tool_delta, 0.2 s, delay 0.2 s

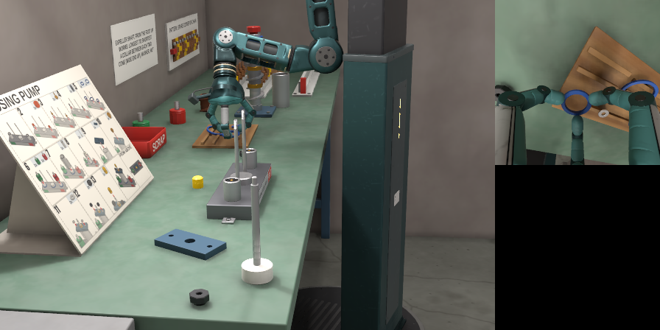R -57 445 1740, 8 99 11, 13 -12 98, 40, tips 0 -30 137, 24 14 137, -24 14 137. Base. Camera 477, -1 29 96, 100 3 0

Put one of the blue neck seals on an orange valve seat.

R473425467502499484485t500507497i491494495m509494495 B500500500
